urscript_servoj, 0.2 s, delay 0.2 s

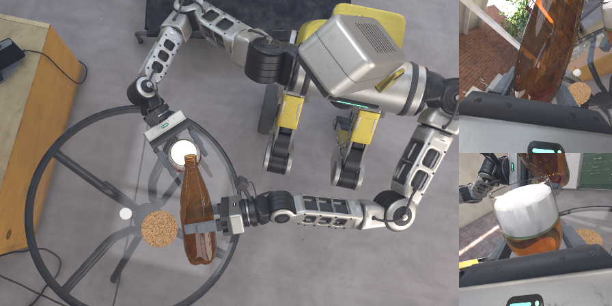R joints 130 135 -115 124 -48 62 -60, 315 -358 873, 68 70 -24, 72 -70 0, 81. L joints 72 -9 -72 79 -144 25 -30, 459 -313 938, 35 -93 -9, -50 -10 -86, 68. Torso joints 215. Camera 527 -203 2178, -19 -4 -98, -21 98 0
servoj([2.2616, 2.3484, -2.0043, 2.1656, -0.8336, 1.0855, -1.0392]) # right
rq_move(66) # right
servoj([1.2618, -0.1646, -1.2563, 1.3703, -2.5070, 0.4316, -0.5175]) # left
rq_move(96) # left
set_torso([0.215])

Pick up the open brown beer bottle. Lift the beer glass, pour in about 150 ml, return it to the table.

servoj([2.2828, 2.3347, -1.9688, 1.9819, -0.8210, 1.1337, -1.0943]) # right
rq_move(81) # right
servoj([1.1910, -0.1753, -1.2273, 1.3535, -2.3799, 0.4062, -0.4456]) # left
rq_move(109) # left
